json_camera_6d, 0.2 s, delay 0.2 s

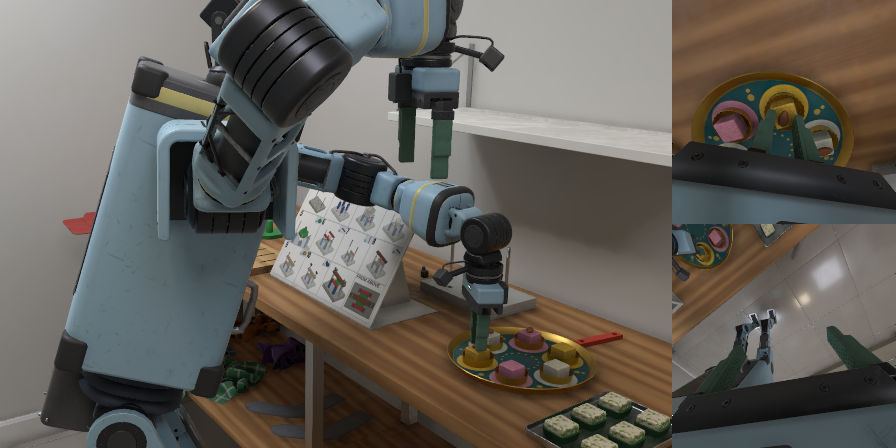R 113 -83 955, -1 97 26, 25 25 -94, 110. L 268 219 1369, -2 97 25, -8 -25 96, 24. Base. Camera 603, 2 -97 -25
{"right": {"position": [0.113, -0.083, 0.955], "rotation": [0.969, -0.050, 0.241, 0.245, 0.252, -0.936], "gripper": 0.110}, "left": {"position": [0.268, 0.219, 1.369], "rotation": [-0.996, 0.004, -0.086, -0.084, -0.249, 0.965], "gripper": 0.024}, "base": [0.000, 0.000, 0.000]}

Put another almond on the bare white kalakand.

{"right": {"position": [0.113, -0.083, 0.955], "rotation": [0.969, -0.050, 0.241, 0.245, 0.252, -0.936], "gripper": 0.110}, "left": {"position": [0.246, 0.160, 1.372], "rotation": [-0.988, 0.022, -0.154, -0.155, -0.257, 0.954], "gripper": 0.024}, "base": [0.000, 0.000, 0.000]}
